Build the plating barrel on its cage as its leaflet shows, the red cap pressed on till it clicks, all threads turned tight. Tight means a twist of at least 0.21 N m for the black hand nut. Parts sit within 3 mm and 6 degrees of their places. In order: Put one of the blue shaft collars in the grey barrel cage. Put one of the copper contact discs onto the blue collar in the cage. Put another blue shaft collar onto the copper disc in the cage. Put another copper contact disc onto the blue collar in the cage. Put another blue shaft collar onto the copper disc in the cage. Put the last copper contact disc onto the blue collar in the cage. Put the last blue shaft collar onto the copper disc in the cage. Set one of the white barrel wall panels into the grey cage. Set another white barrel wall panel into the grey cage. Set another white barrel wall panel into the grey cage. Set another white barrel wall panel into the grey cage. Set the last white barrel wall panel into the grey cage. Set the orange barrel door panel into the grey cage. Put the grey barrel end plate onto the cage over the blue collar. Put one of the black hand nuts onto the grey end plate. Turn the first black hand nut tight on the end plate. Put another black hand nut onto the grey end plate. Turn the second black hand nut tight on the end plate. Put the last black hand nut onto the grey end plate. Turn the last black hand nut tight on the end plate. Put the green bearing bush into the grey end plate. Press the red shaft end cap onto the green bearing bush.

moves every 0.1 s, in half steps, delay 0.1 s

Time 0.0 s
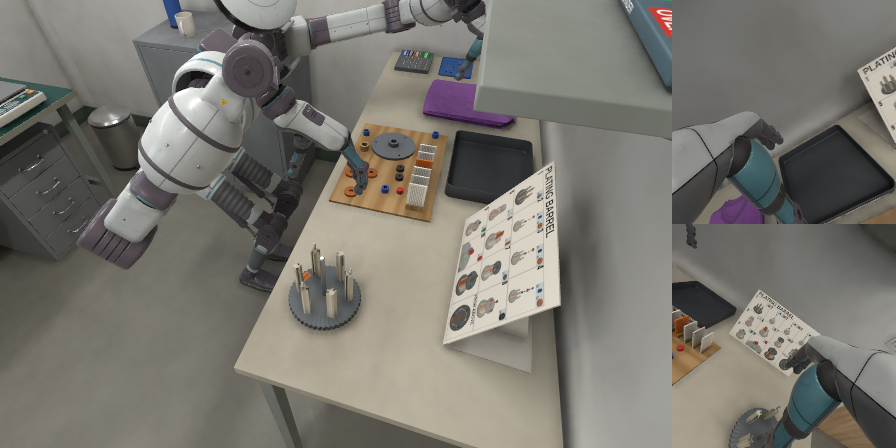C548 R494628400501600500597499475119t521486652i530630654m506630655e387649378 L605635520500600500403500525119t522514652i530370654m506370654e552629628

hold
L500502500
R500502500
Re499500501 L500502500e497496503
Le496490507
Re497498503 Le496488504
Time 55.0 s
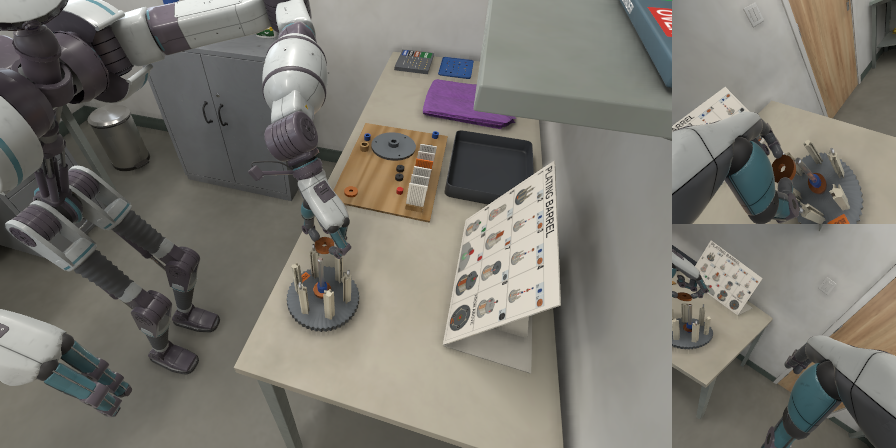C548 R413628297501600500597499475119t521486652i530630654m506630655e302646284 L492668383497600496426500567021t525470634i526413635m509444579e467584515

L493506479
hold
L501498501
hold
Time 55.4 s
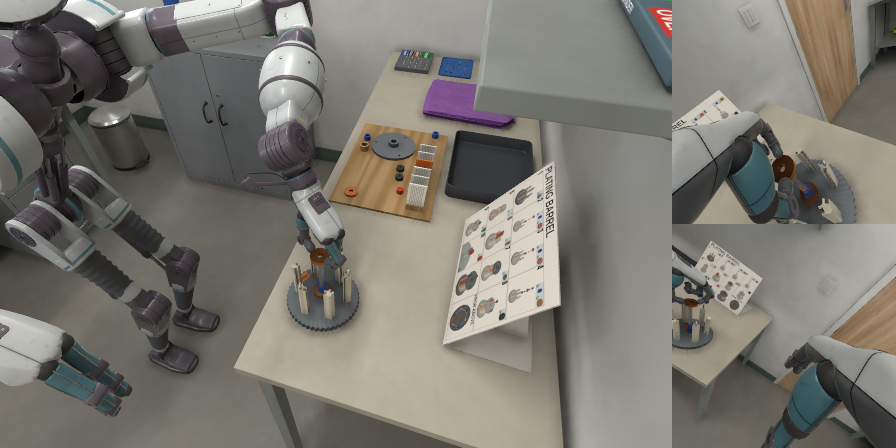C548 R413628297501600500597499475119t521486652i530630654m506630655e302647284 L491669381497600495426501567021t525470634i526413635m509444579e467585513

hold
Lt503479491i502520492
hold
L499504501501500499500
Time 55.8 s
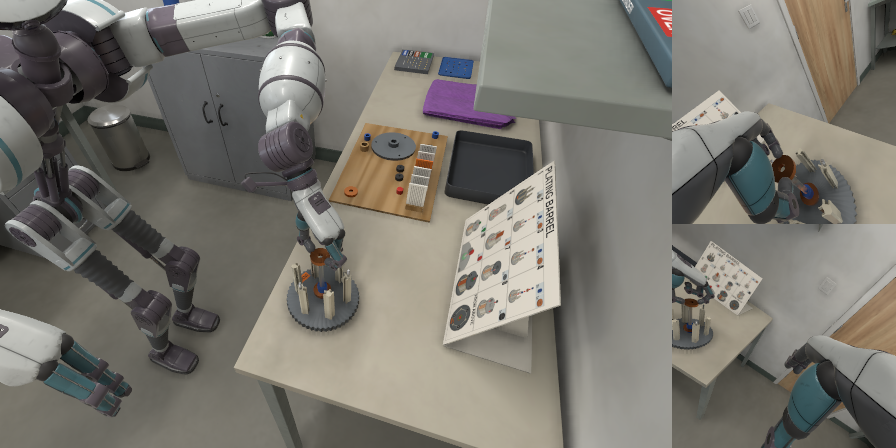C548 R413628297501600500597499475119t521486652i530630654m506630655e301647284 L491669380498600495426501567021t526470634i525413635m509444579e467585513

L499512501504500499500
L499522501504498499500
L500532500503494500500
L499548501501492501500
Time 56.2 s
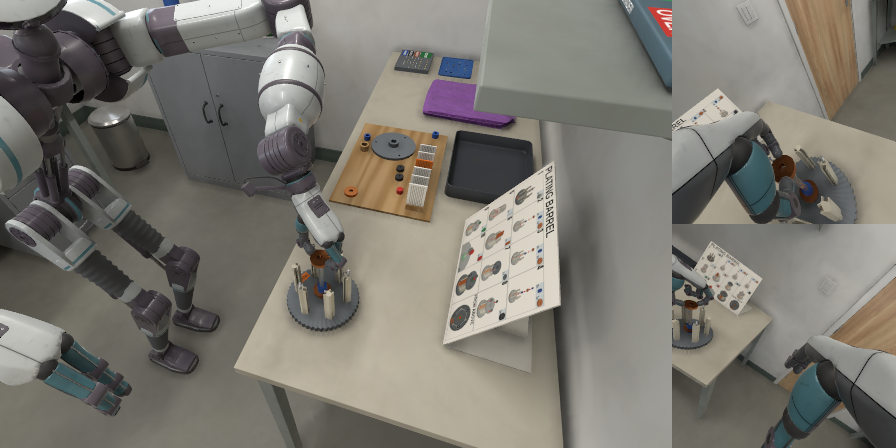C548 R413628297501600500597499475119t521486652i530630654m506630655e302647284 L491673381498600498425500566021t527470634i525413635m509444579e468587511

L499560499500492500500e506534486
L499562499500494500500t500480492e504532484
L497564497e504536487
L497558497e503536489
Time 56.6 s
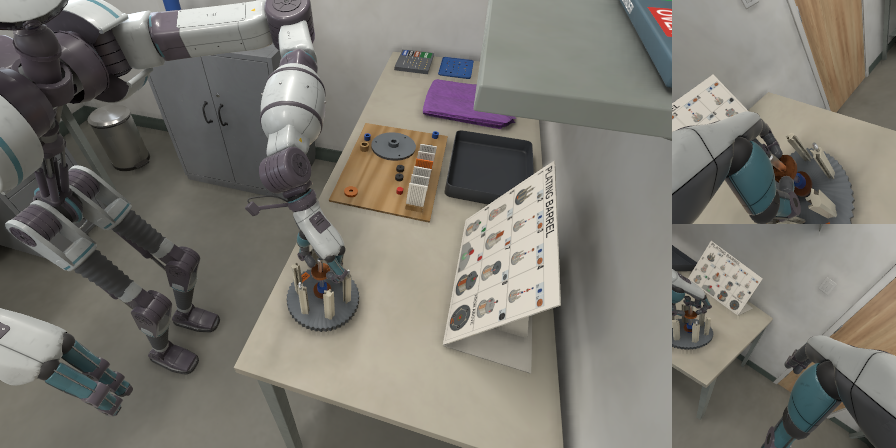C548 R413628297501600500597499475119t521486652i530630654m506630655e302646284 L491686381498600498422500562020t527470634i525414636m509444579e469595508

L497554500e503534492
L500532500
L499518501
hold
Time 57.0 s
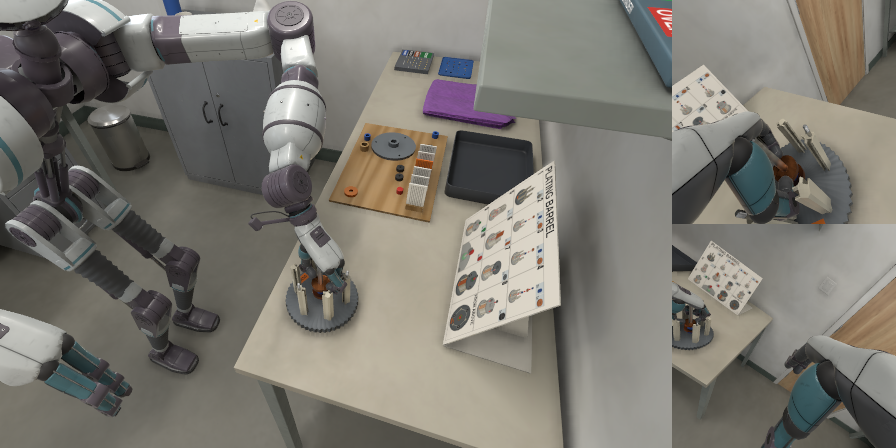C548 R413628297501600500597499475119t521486652i530630654m506630655e302647284 L491694381498600498422499562019t526469634i525414636m509444579e469600507

hold
hold
Lt500490496i502510496
Lt500500499i500501500
Lt500501500i500499500
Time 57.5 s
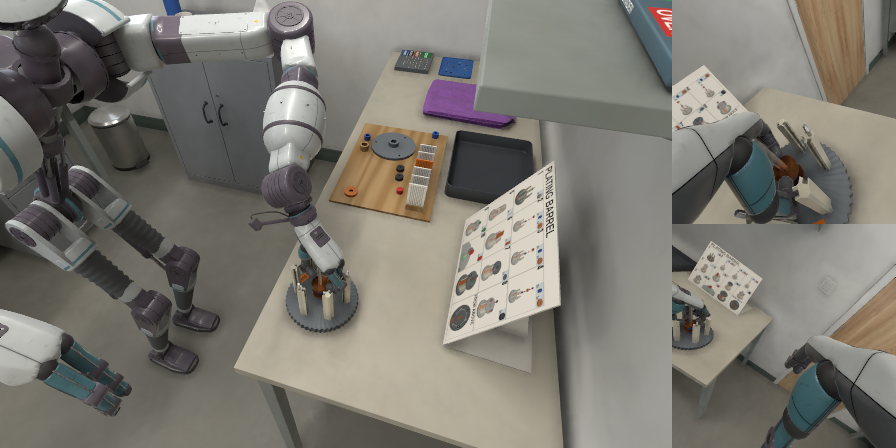C548 R413628297501600500597499475119t521486652i530630654m506630655e302647284 L491694381498600498422500562019t526469634i525414636m509444579e469600507

hold
Lt500502500i500498500
Lt499503500i499497500m500501506
Li500498500m500502509
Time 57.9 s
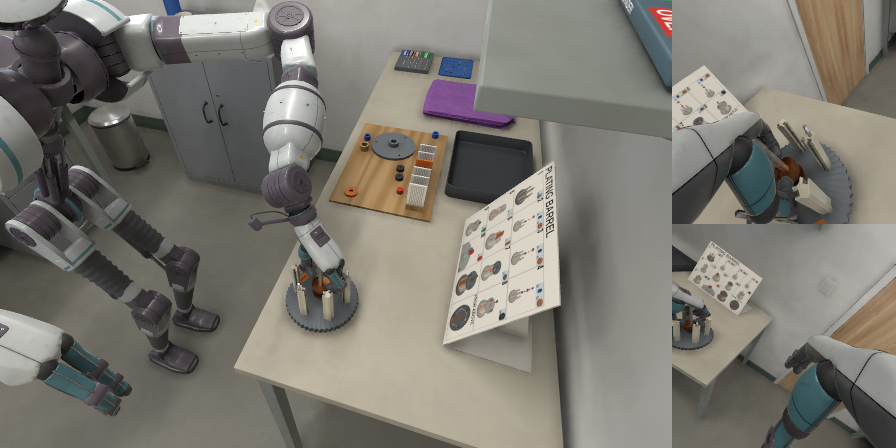C548 R413628297501600500597499475119t521486652i530630654m506630655e302647284 L491694381498600498422500562021t526470634i525413636m509444579e469600507

Lm500502509
L500486500m500500508
L503462500m500500504
L504428504500498500500m500499504e496452510
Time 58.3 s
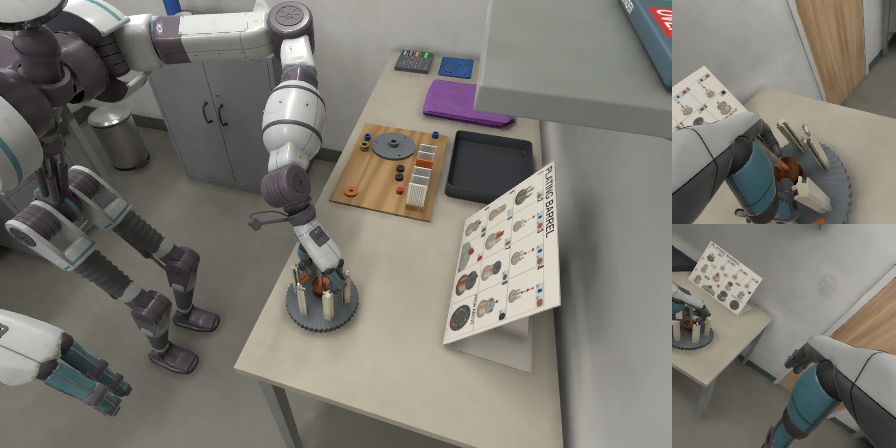C548 R413628297501600500597499475119t521486652i530630654m506630655e302647284 L490692381498600498422500563023t525472634i525411636m509446590e469598508

L506398511e493434518
L508402537500492500500t499499499i500501499m500499502e488438545
L512442581499482501500t500496499i501505499m500500499e484468578
L522478616497476500500t499498500i500502500m500500501e478490603
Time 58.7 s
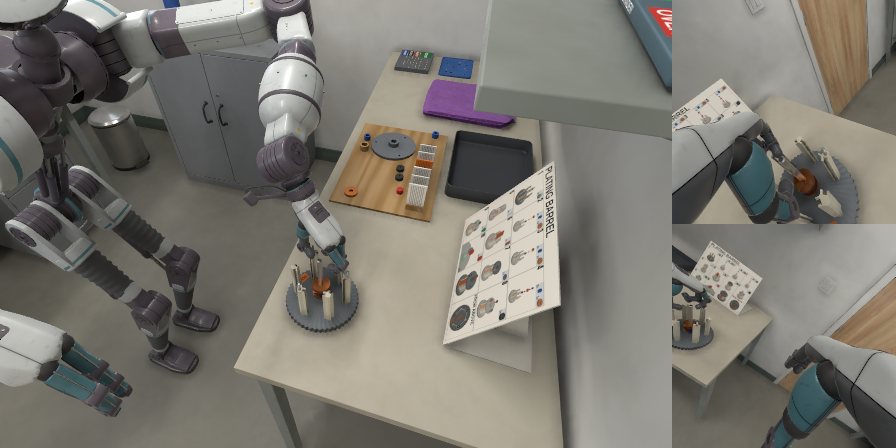C548 R413628297501600500597499475119t521486652i530630654m506630655e302647284 L492673386499600497419501559023t524472633i525412635m509446593e467587518

L523508632497474500500t500497499i500503499m499500500e473508614
L525516633496472501500t500493498i500506498m500500497e467514612
L525520630497472500500t500501500i500501500m499500500e463514607
L519526630499472501500t500502501i500498501m500500501e459518603
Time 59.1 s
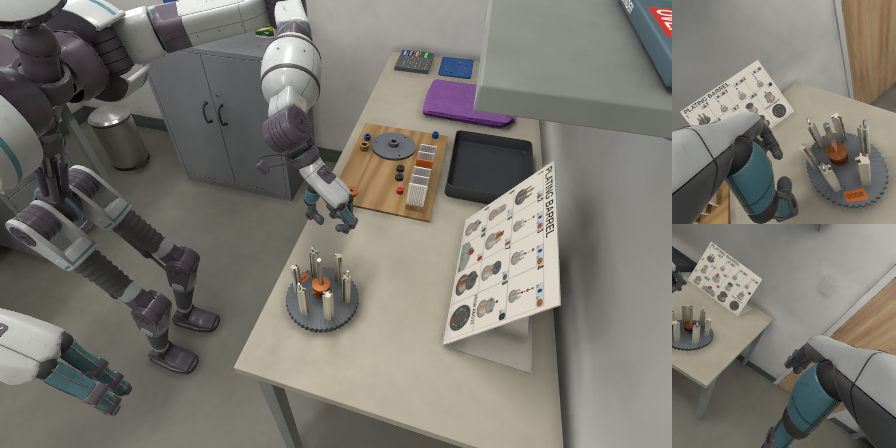C548 R413628297501600500597499475119t521486652i530630654m506630655e302647284 L497674414500600493409502541014t524466632i526418634m508446591e460589543

L521520629499472501500e453518600
L523520629499472499500e449518599
L522524630499474499500e444518592
L522522630499474499500e440520587
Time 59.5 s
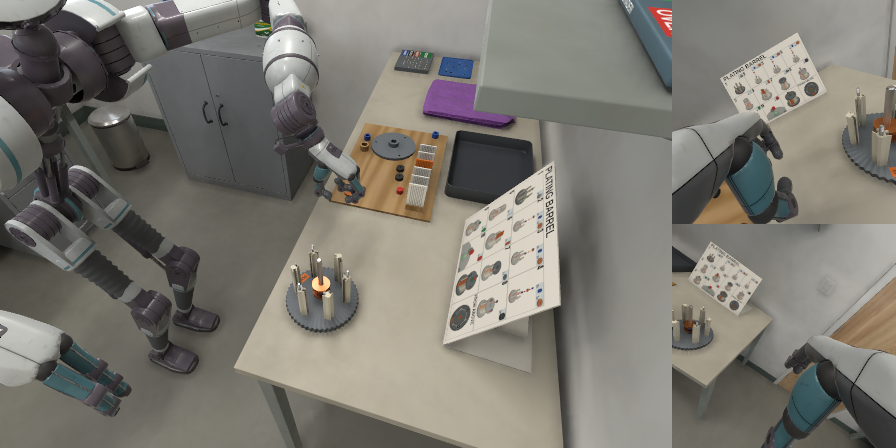C548 R413628297501600500597499475119t521486652i530630654m506630655e302647284 L501679442502600491402504522019t524469633i526414635m508446593e448594564

L523518629499472499500e437514585
L521522629497472500500e435518579
L522518627499472499500e432518576
L523518629499472499500e433516566
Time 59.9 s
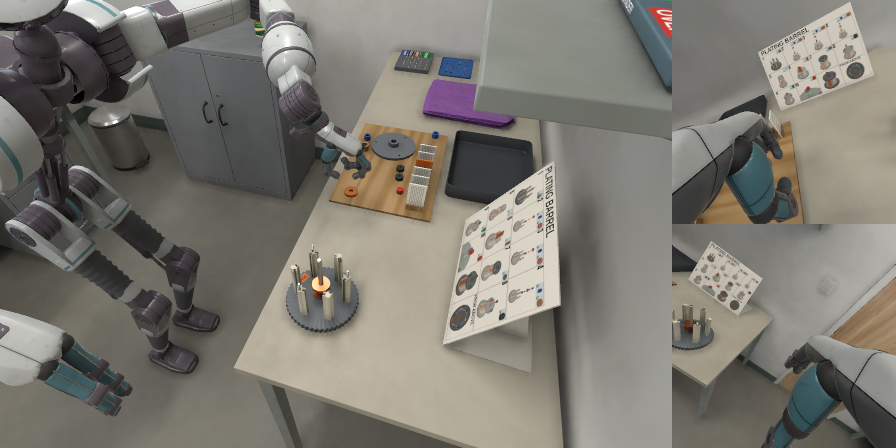C548 R413628297501600500597499475119t521486652i530630654m506630655e302647284 L506683470504599489400505501019t524470633i526414635m508446593e434598582

L522524630499472499500e433518561
L521522629497472497500e433516555
L522518627499472496500e436512549
L522518627500472497500e440514542
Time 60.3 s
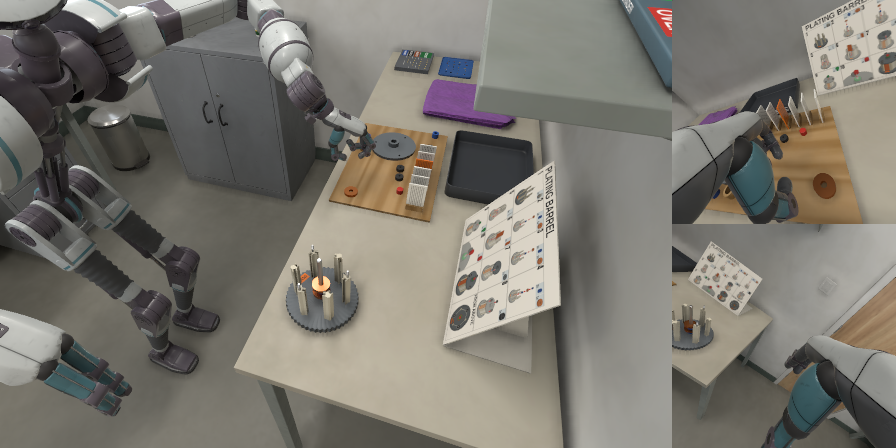C548 R413628297501600500597499475119t521486652i530630654m506630655e302647284 L511688498508599488402506480019t524470633i526414635m508446593e419601594

L522520627500474497500e442516538
L523520629499474496500e446508534
L523520629499472496500
L521520626499472496500
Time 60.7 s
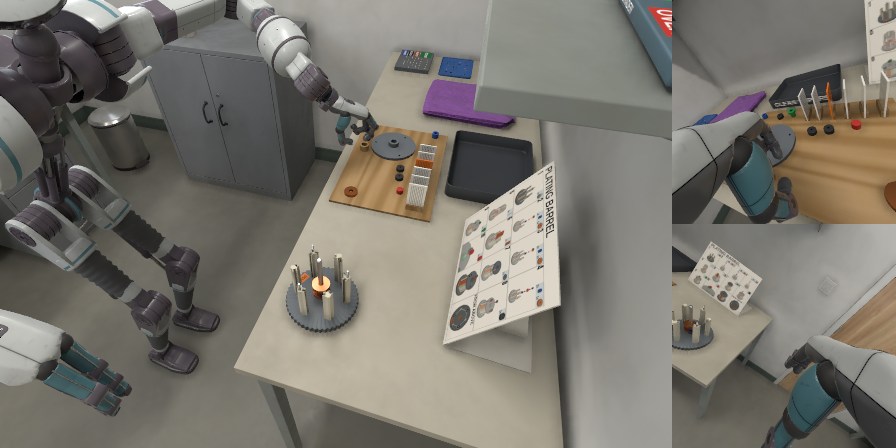C548 R413628297501600500597499475119t521486652i530630654m506630655e302647284 L516692526513599489408507461019t524470633i526414635m508446593e407603602

L519520622499474496500
L517526599500478497500
L512530564501486499500
L506526528501492499500
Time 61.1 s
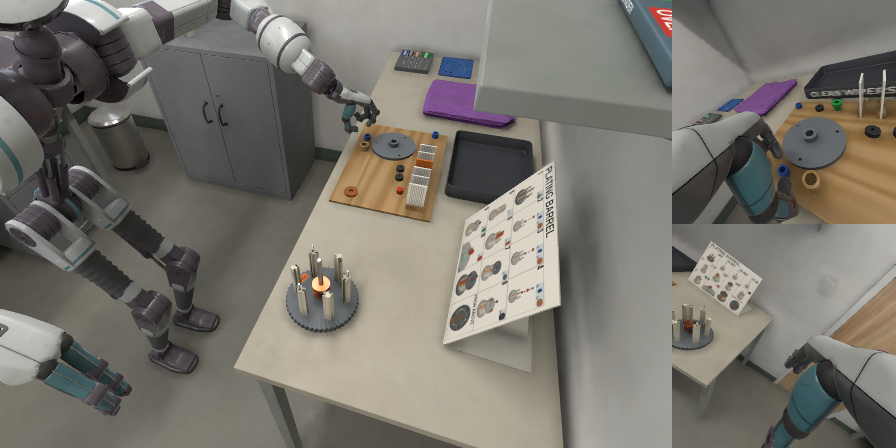C548 R413628297501600500597499475119t521486652i530630654m506630655e302647284 L520697550517598490417508445019t524470633i526414635m508446593e401605605

L503514508
hold
hold
hold
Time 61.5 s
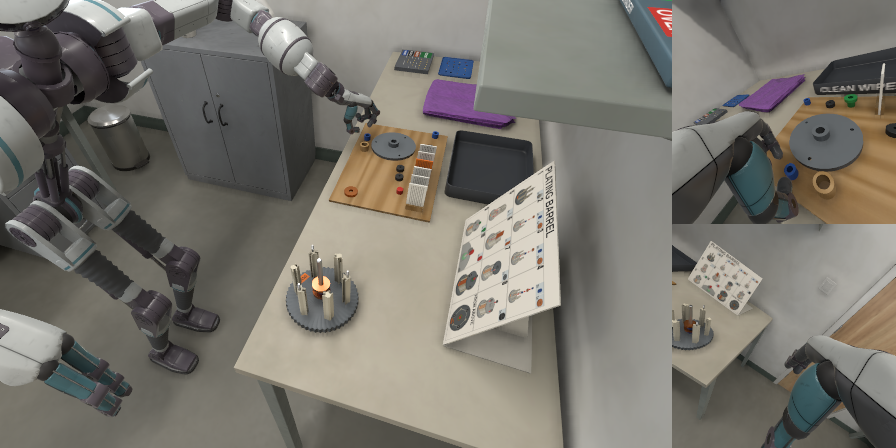C548 R413628297501600500597499475119t521486652i530630654m506630655e302647284 L521700552517598491418509444019t524470633i526414635m508446593e401606604

hold
hold
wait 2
L499500499
hold
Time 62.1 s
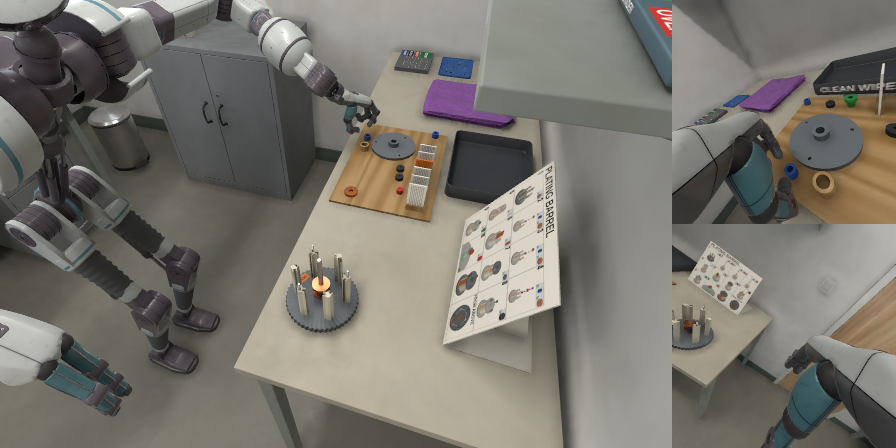C548 R413628297501600500597499475119t521486652i530630654m506630655e302647284 L521700552517598491418509444019t524470633i526414635m508446593e402606604

hold
hold
L513520501
L525540503499500501500e535498482
L525548503
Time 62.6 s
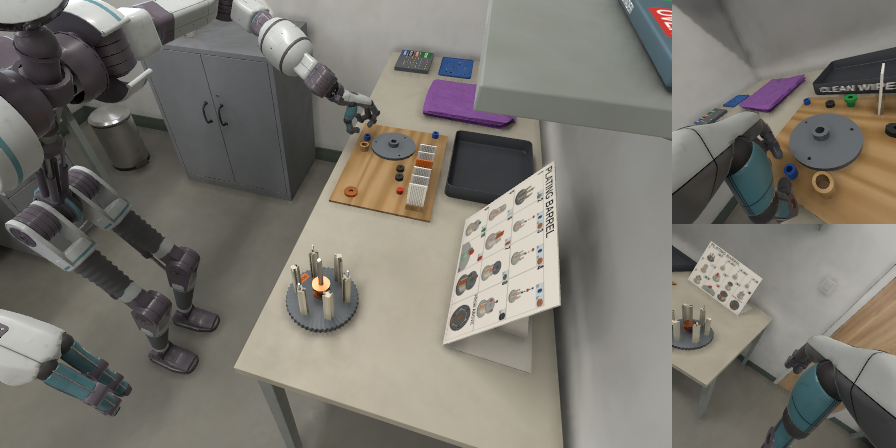C548 R413628297501600500597499475119t521486652i530630654m506630655e302647284 L522702552517598491418509444019t524470633i526414635m508446593e405606602

L517542503t500498500i500502500
L504530501t500495500i500505500
L500510500
Li501505500
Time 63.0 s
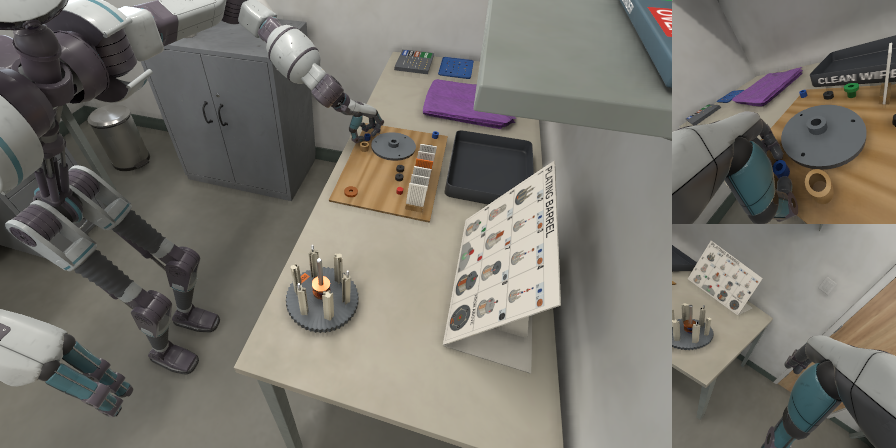C548 R413628297501600500597499475119t521486652i530630654m506630655e302647284 L525710552517598490418508444015t524467633i526417635m508446593e409607600

Lt500498500i501505500
Li501505500
Lt500498500i500505500
L500492500t500499499i500503499
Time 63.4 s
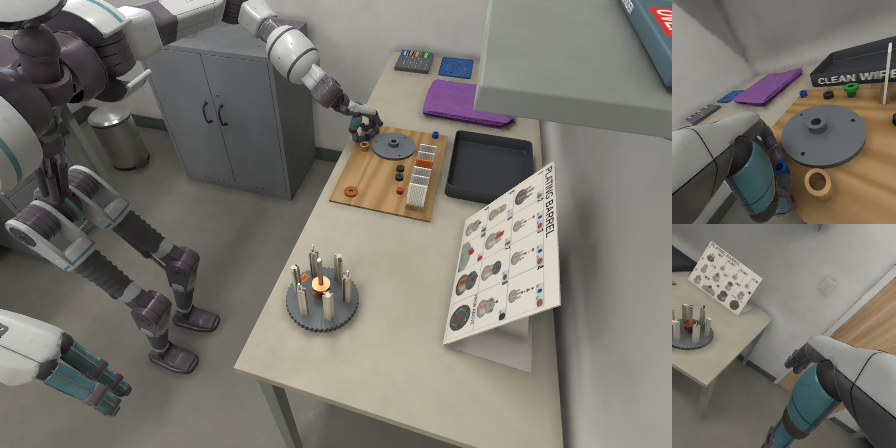C548 R413628297501600500597499475119t521486652i530630654m506630655e302647284 L525710552517598490418508443010t524464633i527423635m508446593e409607600

L500484500t501492497i501508496m500500497
Lt502485493i503513492m500501496
L500496500t502483493i503515492
Lt502481492i503516493m500500496
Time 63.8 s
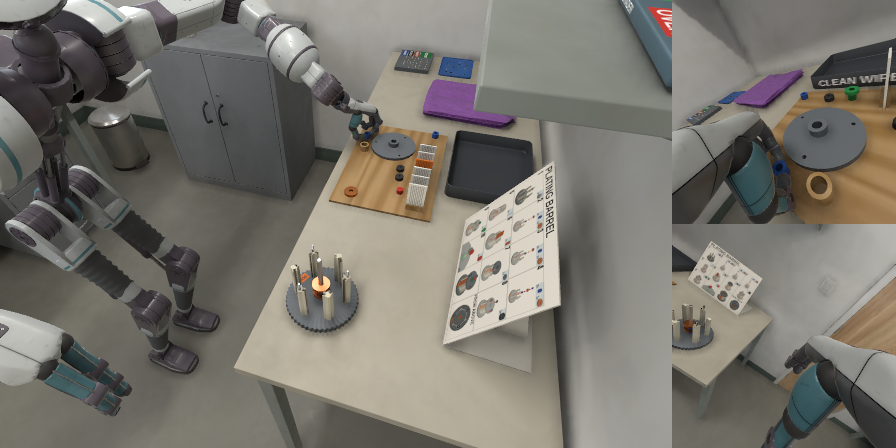C548 R413628297501600500597499475119t521486652i530630654m506630655e302647284 L525708552517598490418508443007t524463633i527425634m508446590e408606601

Lt502483493i502515494m500500496
L500496500t502487495i501511496m500500496
L501476499t503491497i501508497m500500496
L499452493500502500500m500500496
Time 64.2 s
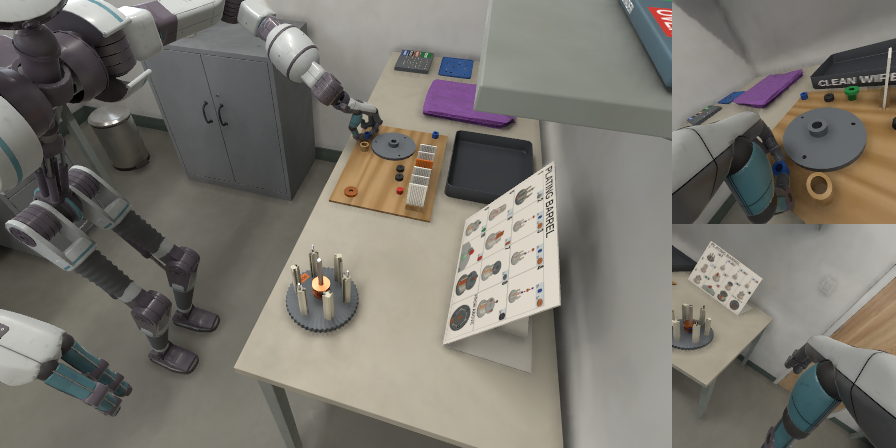C548 R413628297501600500597499475119t521486652i530630654m506630655e302647284 L525707552517598490418508443006t523462633i527425635m508446585e407606601

L493434465m501500496
L486432432500502500500
L481448401500506503500t502490496i502509496m500499497e524486487
L478468384500506503500t502488495i502511495e545482475
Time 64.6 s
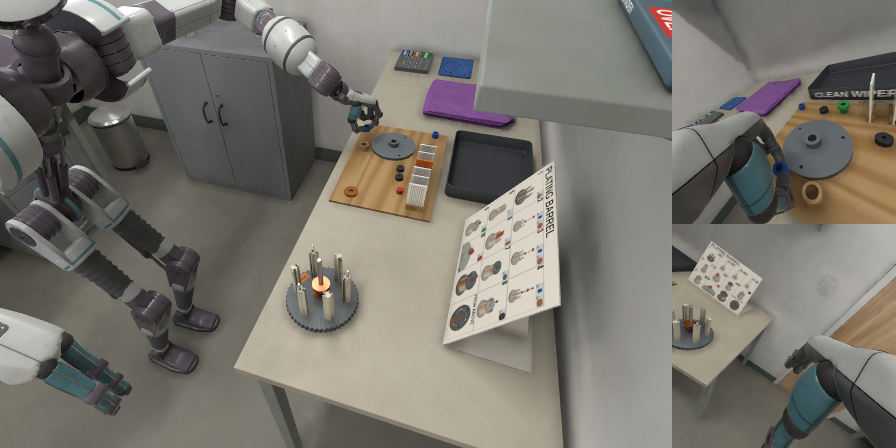C548 R413628297501600500597499475119t521486652i530630654m506630655e301646284 L523694542517598490417508445007t524463633i527425635m509446581e408604601

L478478375501506501500t502486494i502512494m500498498
L477480374501506501500t503484492i502514492
L475478375500506503500t503482491i503516491
L474480377499506501500t504480490i504518490e564484454
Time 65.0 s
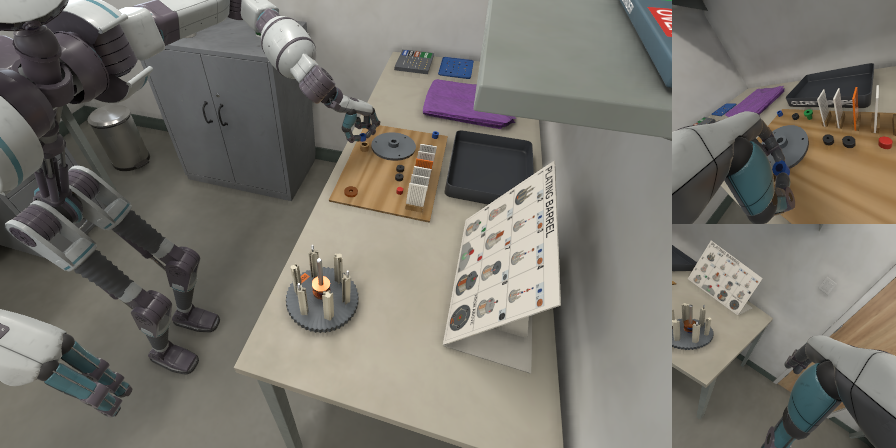C548 R413628297501600500597499475119t521486652i530630654m506630655e302646284 L518689516516598490415508449007t523463633i527425635m509444578e420602593

L474480377499508501500e568484444
L475478375500508503500t504482491i501516491e570486439
L476480377500506503500t504487494i495512493m500500499e570488437
L476478377499506501500t504491496i494508495e570486428
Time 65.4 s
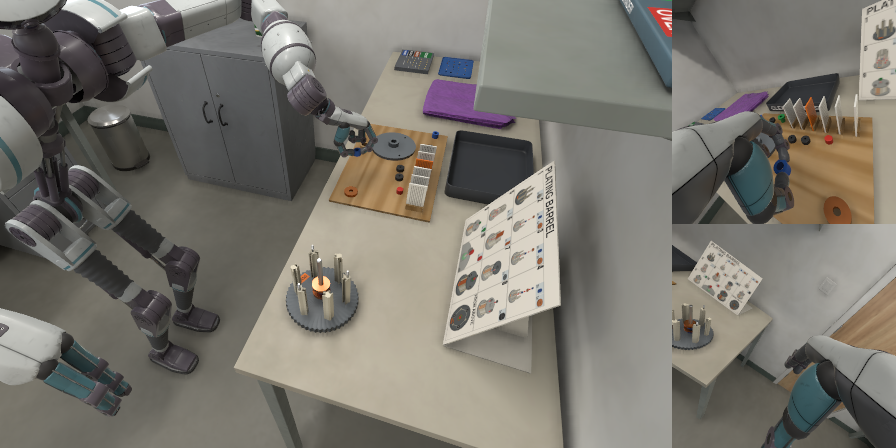C548 R413628297501600500597499475119t521486652i530630654m506630655e302646284 L512684489514598488412507453006t522462632i531426635m509444578e435599581

L475478378499506501500t505488496i500510495e568486421
L474476377500506503500t504486494i501512494e567488417
L474480377500506503500t503483493i502514493m500500501e565490410
L475478375499506501500t503481492i503516492e561488406
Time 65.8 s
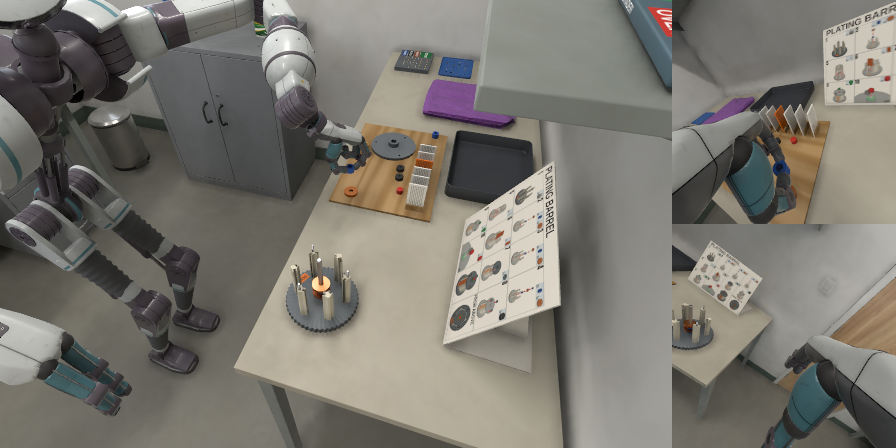C548 R413628297501600500597499475119t521486652i530630654m506630655e301646284 L507679463513598487410506457008t525463633i527426635m509444577e450596563

L476478377499506501500t503480490i503517490e557488398
L476478377501508501500e553488394
L475478378501508501500e547490391
L474478377499506501500e540490396
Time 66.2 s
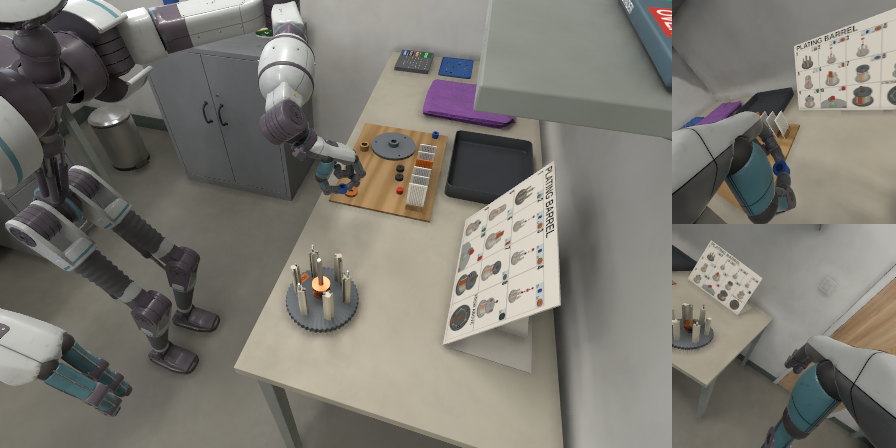C548 R413628297501600500597499475119t521486652i530630654m506630655e302646284 L502674436511599487408505461007t525463633i527425635m509444578e461594540

L475478378499506501500e534492390
L475478378500506500500e529490390
L474480377499506501500e523492387
L475478378499506501500e517496387
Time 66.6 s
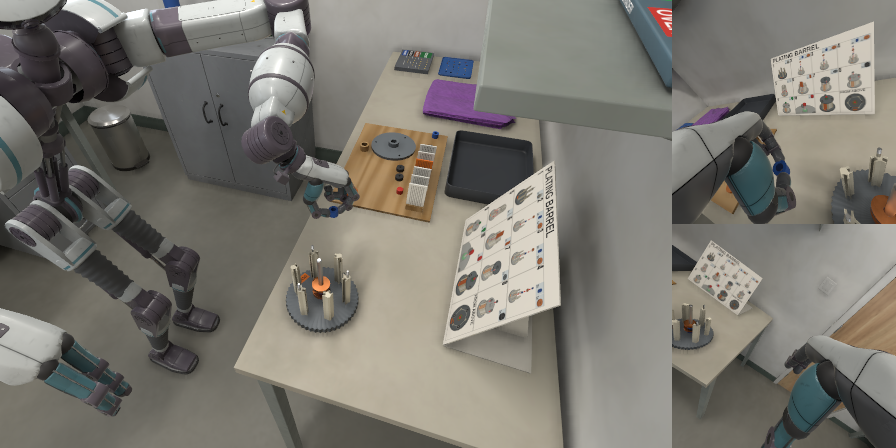C548 R413628297501600500597499475119t521486652i530630654m506630655e301646284 L496670409510599486406505465007t525463633i527425635m509444578e468591516

L476480383500506500500e512498390
L479482391499506499500e506498401
L482496419e502500428
L489512452499504501500
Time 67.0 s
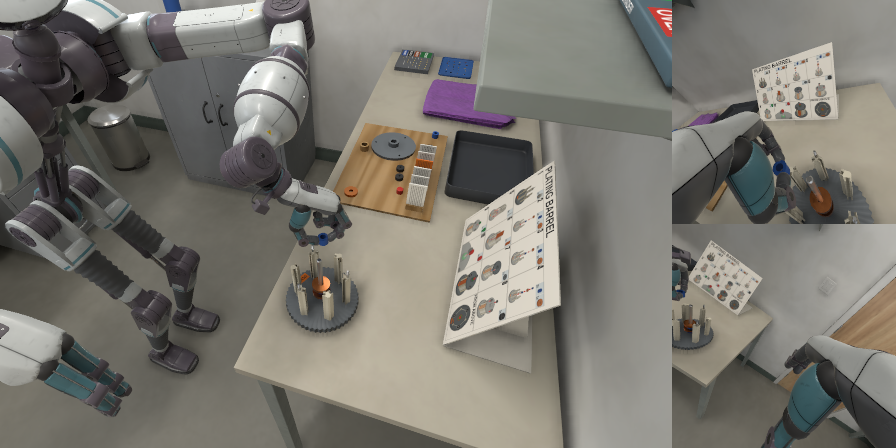C548 R413628297501600500597499475119t521486652i530630654m506630655e302646284 L491666384509599486405504469007t525463633i527425635m509444578e469591495

L497510480
L500506497t503482492i503516492
L500500503499500499500i503515492
Lt502486494i502511494m500500499
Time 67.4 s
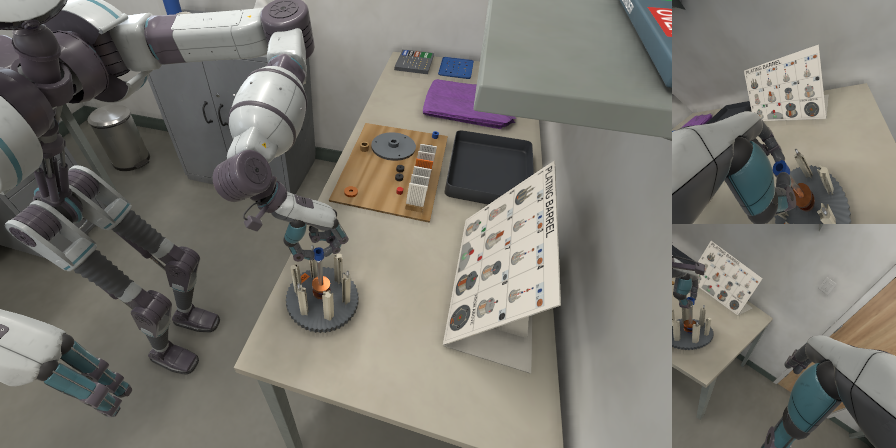C548 R413628297501600500597499475119t521486652i530630654m506630655e302647284 L490668380508599486405503470007t525463633i527425635m509444578e469592492

L499500499t502490496i501508497
Lt502491496i501507497
hold
Lm500500501
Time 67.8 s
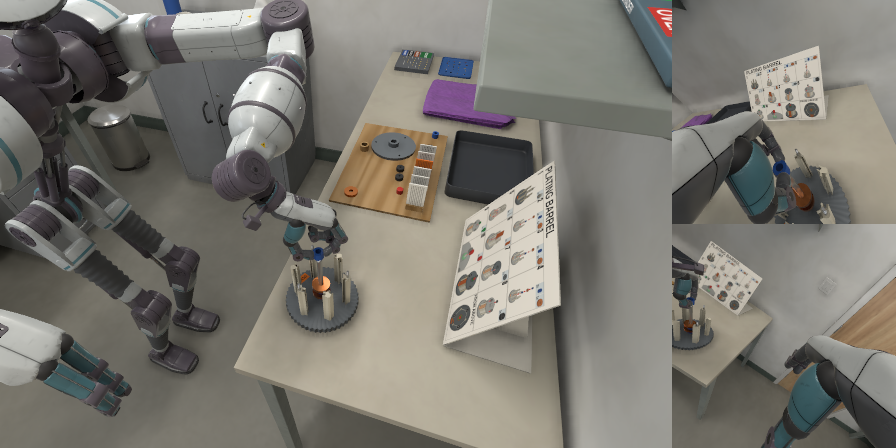C548 R413628297501600500597499475119t521486652i530630654m506630655e302647284 L490668380508599485405504470008t525463633i527425635m509444577e469593492

hold
hold
L501510499
L501520499
L501528499499498499500
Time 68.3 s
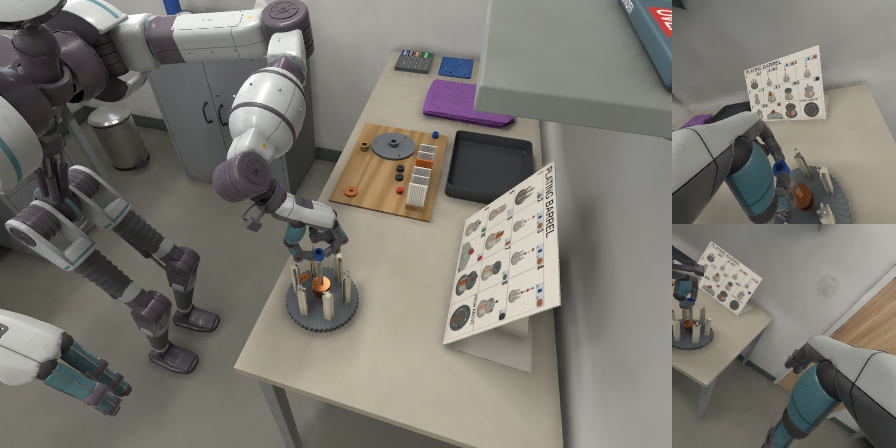C548 R413628297501600500597499475119t521486652i530630654m506630655e302647284 L490670380508599485405504470008t525463633i527425635m509444578e469594492

L500532500
L500546500e501520496
L500558500e500524489
L500562500
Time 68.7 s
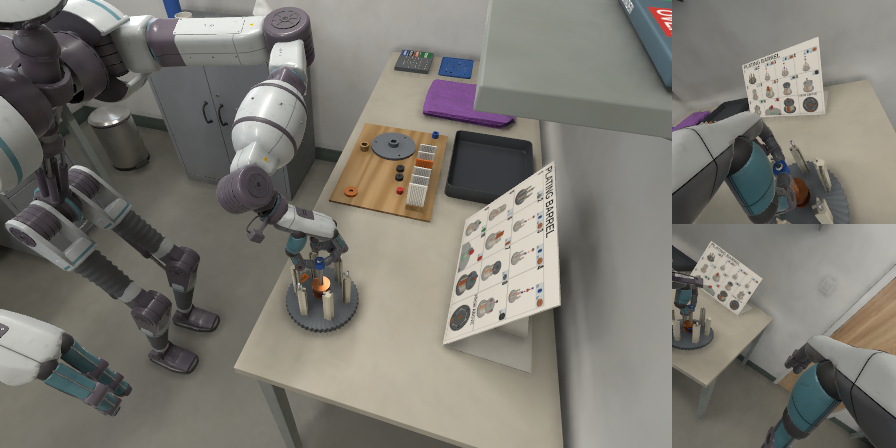C548 R413628297501600500597499475119t521486652i530630654m506630655e302647284 L490680380509598485405504469008t525463633i527425635m509444578e470599490

L500560500
L499556501
L500542500e500520494
L500524500
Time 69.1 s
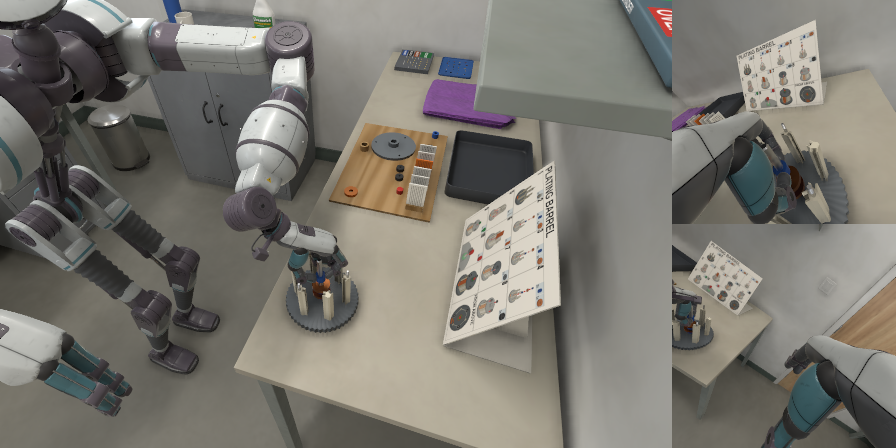C548 R413628297501600500597499475119t521486652i530630654m506630655e302647284 L490691380509598485405504469008t525463633i527425635m509444578e470606489

hold
Lt502489495i502510495
Lt502487494i502511494
Lt502485493i503513493
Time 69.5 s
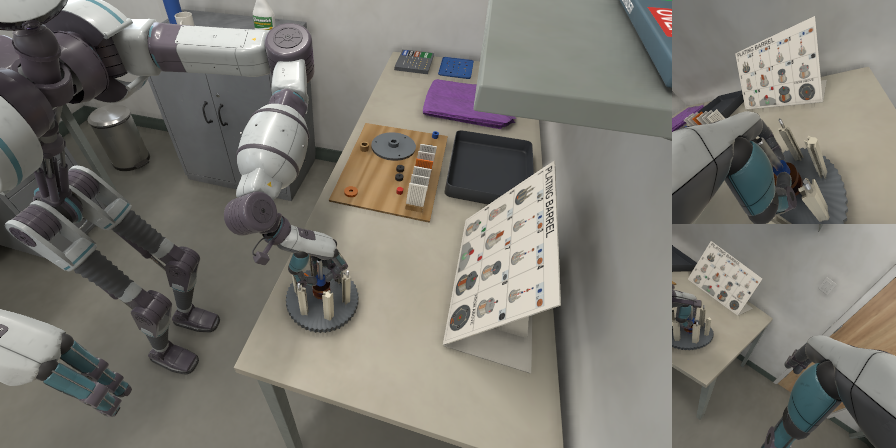C548 R413628297501600500597499475119t521486652i530630654m506630655e302647284 L490692380509598485405504469008t525463633i527425635m509444578e470606489

Lt502483492i503515492
Lt502481491i503517491
L500500503t503480491
hold
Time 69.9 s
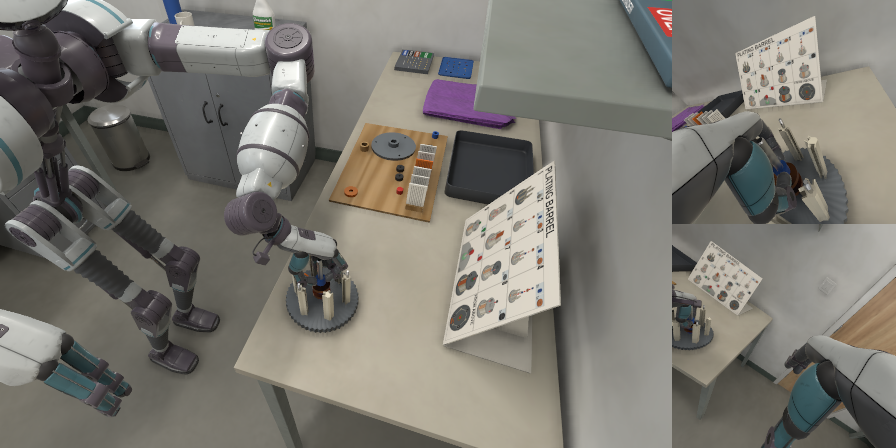C548 R413628297501600500597499475119t521486652i530630654m506630655e302647284 L490692380509598485405504469008t525463633i527425635m509444578e470606489

hold
hold
L500502500500502500500t501489496i502509496
Lt500501500i500501500
L500500503i500499500
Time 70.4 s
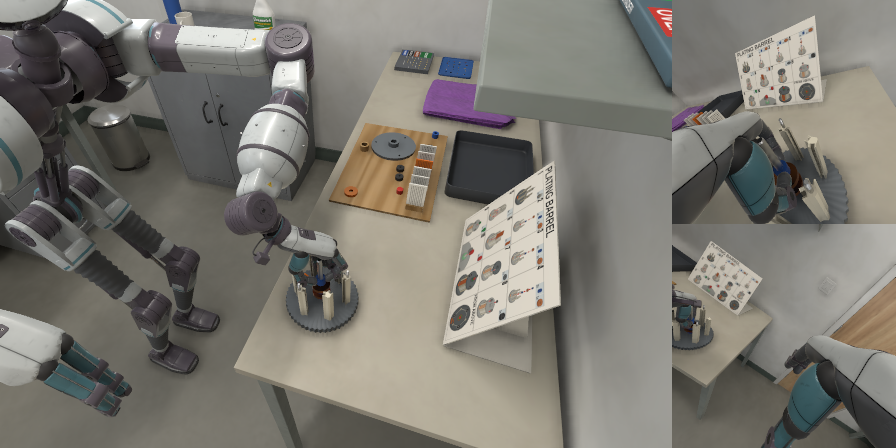C548 R413628297501600500597499475119t521486652i530630654m506630655e302647284 L490692380509599485405504470008t525463633i527425635m509444578e470606489

L500500503t500501500
Lt500501500i500499500
hold
Lt499504500i499496500
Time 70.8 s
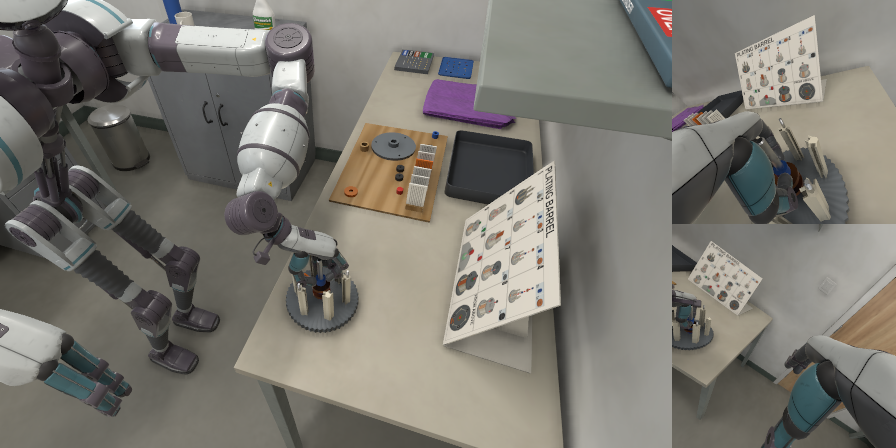C548 R413628297501600500597499475119t521486652i530630654m506630655e302647284 L490692380509599485405504470011t526465634i526423635m509444578e470606489

Lt499504499i499496499
Lt499504499
Li500500499
L500488500i500501500
